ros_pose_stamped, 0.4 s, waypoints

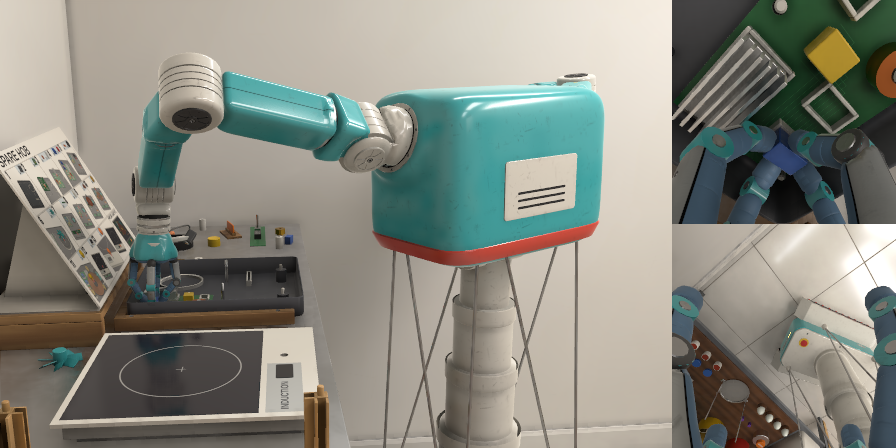R 390 -302 927, -1 1 -100, -93 37 1, 126, tips 0 -73 123, 72 0 123, 0 72 123, -72 0 123. L 283 575 836, -3 7 -100, -47 -88 -5, 12, tips 0 13 123, 16 0 122, 0 -12 122, -18 0 123. Base. Camera -974 1045 1296, 80 -56 -24, -58 -82 0
right_pose: {position: {x: 0.3905, y: -0.3025, z: 0.9269}, orientation: {x: 0.563, y: -0.827, z: -0.005, w: 0.001}}
right_gripper: {position: 0.1261}
right_thumb: {thumb_x: 0.0000, thumb_y: -0.0726, thumb_z: 0.1232}
right_index: {index_x: 0.0724, index_y: 0.0000, index_z: 0.1233}
right_middle: {middle_x: 0.0000, middle_y: 0.0724, middle_z: 0.1233}
right_ring: {ring_x: -0.0724, ring_y: 0.0000, ring_z: 0.1233}
left_pose: {position: {x: 0.2830, y: 0.5755, z: 0.8362}, orientation: {x: -0.970, y: 0.241, z: 0.025, w: 0.032}}
left_gripper: {position: 0.0118}
left_thumb: {thumb_x: 0.0000, thumb_y: 0.0133, thumb_z: 0.1225}
left_index: {index_x: 0.0161, index_y: 0.0000, index_z: 0.1224}
left_middle: {middle_x: 0.0000, middle_y: -0.0119, middle_z: 0.1225}
left_ring: {ring_x: -0.0183, ring_y: 0.0000, ring_z: 0.1228}
base: {forward: 0.0000, left: 0.0000, turn_left: 0.000}

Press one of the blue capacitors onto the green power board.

right_pose: {position: {x: 0.3908, y: -0.3020, z: 0.9272}, orientation: {x: 0.563, y: -0.827, z: -0.005, w: 0.002}}
left_pose: {position: {x: 0.2815, y: 0.5759, z: 0.8357}, orientation: {x: -0.969, y: 0.241, z: 0.034, w: 0.033}}
left_gripper: {position: 0.0238}
left_thumb: {thumb_x: 0.0000, thumb_y: 0.0200, thumb_z: 0.1227}
left_index: {index_x: 0.0231, index_y: 0.0000, index_z: 0.1226}
left_middle: {middle_x: 0.0000, middle_y: -0.0191, middle_z: 0.1227}
left_ring: {ring_x: -0.0244, ring_y: 0.0000, ring_z: 0.1229}
base: {forward: -0.0002, left: 0.0000, turn_left: 0.000}
